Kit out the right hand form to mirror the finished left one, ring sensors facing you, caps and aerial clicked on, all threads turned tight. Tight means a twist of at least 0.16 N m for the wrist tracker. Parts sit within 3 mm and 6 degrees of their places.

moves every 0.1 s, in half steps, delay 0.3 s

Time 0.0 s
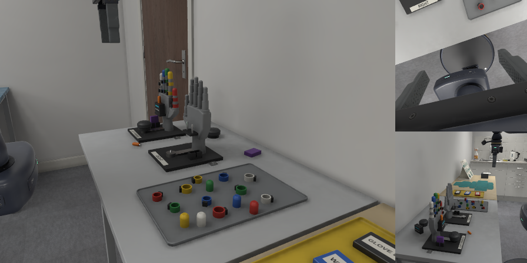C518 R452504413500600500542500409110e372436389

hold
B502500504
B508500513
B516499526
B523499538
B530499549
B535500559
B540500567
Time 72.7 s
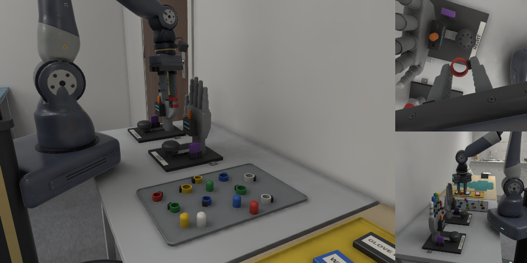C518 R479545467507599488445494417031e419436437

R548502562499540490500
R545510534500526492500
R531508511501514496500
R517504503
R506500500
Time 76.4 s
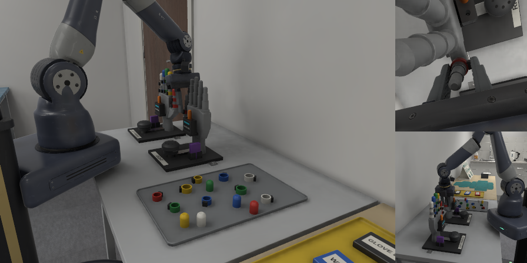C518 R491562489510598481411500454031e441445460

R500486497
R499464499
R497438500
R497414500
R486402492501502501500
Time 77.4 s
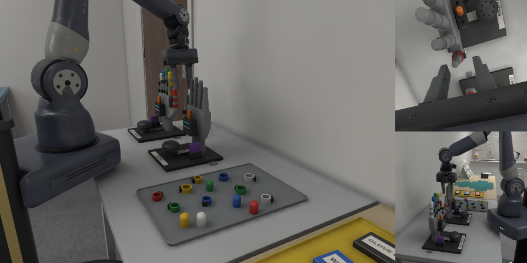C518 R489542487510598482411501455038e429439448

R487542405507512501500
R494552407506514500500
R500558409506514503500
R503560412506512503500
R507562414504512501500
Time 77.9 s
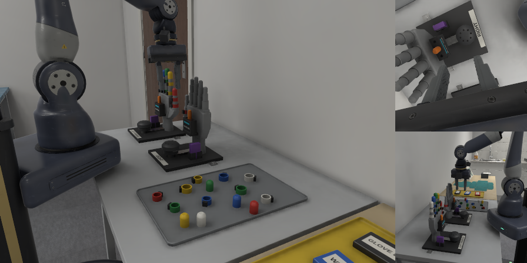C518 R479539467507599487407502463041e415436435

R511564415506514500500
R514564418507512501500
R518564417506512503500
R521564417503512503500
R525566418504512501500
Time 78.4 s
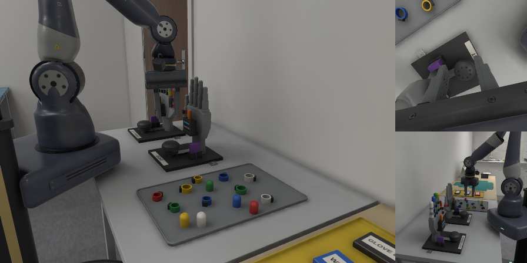C518 R480556441504600493403502477041e422436434

R530564419504510501500
R535562419503508503500
R538554428501508501500
R534538446
R525524463500502500500
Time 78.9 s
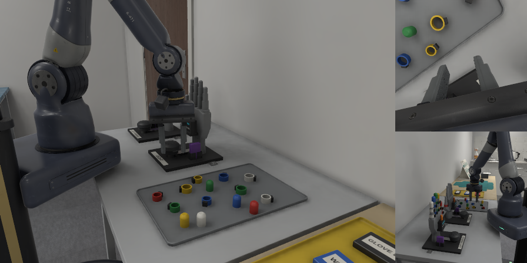C518 R485574419501600499401501487041e444442427

R514512480500502500500
R507504493
hold
hold
hold
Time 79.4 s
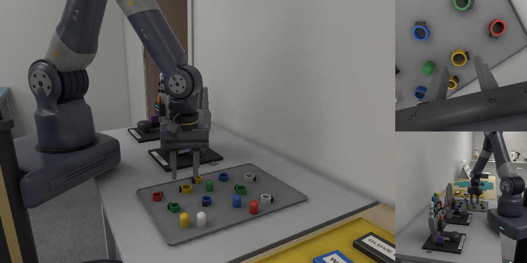C518 R493583406500600500400500491041e457449417

hold
hold
R499500501
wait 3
R500514503
R499528504500502500500
R499534501
R499532501
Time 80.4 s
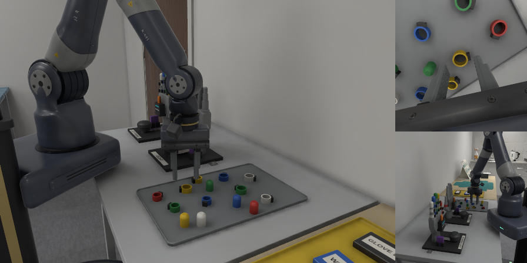C518 R493583406500600500400500492041e457449418

R500520500
R500508500
hold
R499500501
R499500501500500500484
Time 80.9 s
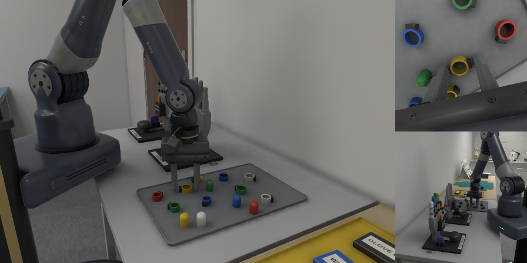C518 R493591406500600500400500493041e464454416

hold
hold
hold
R499496501
R500486508500500500493
R500472520500498500504
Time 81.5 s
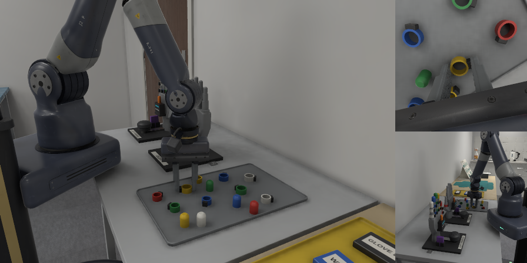C518 R493591406500600500400500493031e464454416

R496450544500496500500
R493430566500492500500
R490420575500490500500
R489418574501488501500
R489414571503488500500
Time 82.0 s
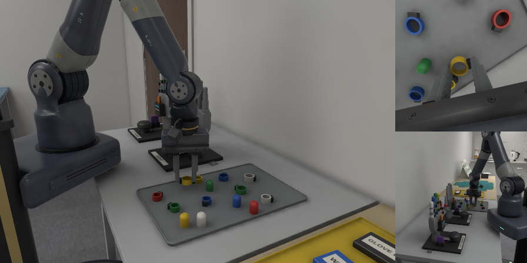C518 R493585411500600500400500491031e459450420

R487412569503486500500
R487414566500486500500
R490412569500486500500
R492414571501484501500
R492416571501484501500
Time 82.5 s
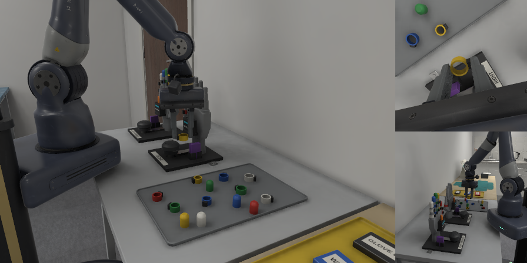C518 R490562430500600500402500480031e436439432

R494418574501486501500
R496420575501486501500
R502424583501486501500
R509434588501486501500
R521456592501488501500
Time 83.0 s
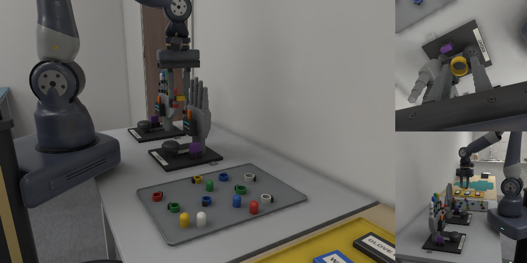C518 R487541447501600499405500468031e418436434

R530480592500490500500
R534506573500492500500
R531522548
R521518524503498500500
R511508511
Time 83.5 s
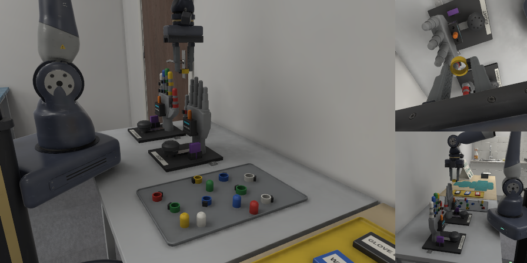C518 R491525473500600499410499456031e421436437

hold
hold
hold
hold
hold
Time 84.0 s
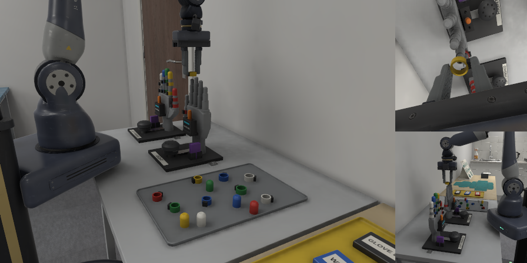C518 R496528480500600500411500454031e428438442

R500500497
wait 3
R499510501497500506500
R499520501493500513500
R499534501492500514500
R500544500493500513500
R503544500
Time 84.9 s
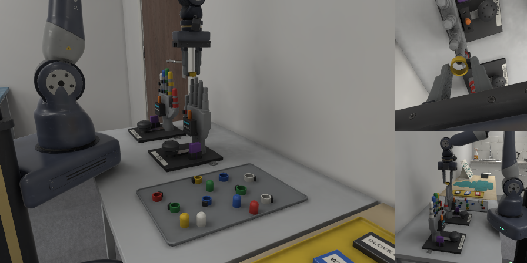C518 R496529480498600499411498454031e429438442

R504538501
R500528500
R500520500
R499514499
R499512499503500497500
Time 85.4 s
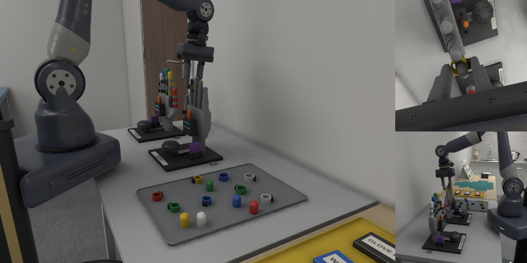C518 R496539480489599494412488454031e438441447

R497516497506500492500
R497528497507500484500
R499534499507500484500
R500536500504500490500
R500528500
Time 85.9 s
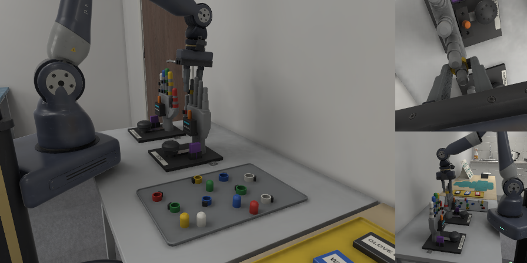C518 R496544480492600496412491454031e438441447

R500514500501500499500
hold
hold
R500504500500500500510
R500504500500500500507
